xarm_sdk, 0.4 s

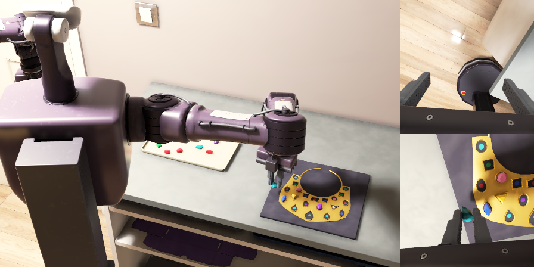R 237 -532 59, 0 0 -100, -49 -87 0, 16. L 477 193 200, 0 0 -100, 0 -100 0, 110. Base. Camera -1090 -348 1320, 78 2 -63, 0 -100 -3
right.set_servo_cartesian([237.1, -532.3, 58.8, -179.8, 0.2, -29.6])
right.set_gripper_position(122)
left.set_servo_cartesian([476.7, 193.2, 200.4, -179.9, 0.1, 0.0])
left.set_gripper_position(850)
base.move(0.0, 0.0, 0.0)

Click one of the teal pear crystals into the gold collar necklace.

right.set_servo_cartesian([181.7, -612.3, 58.0, -179.9, 0.1, -36.2])
right.set_gripper_position(2)
left.set_servo_cartesian([476.7, 193.3, 200.4, -180.0, 0.0, 0.0])
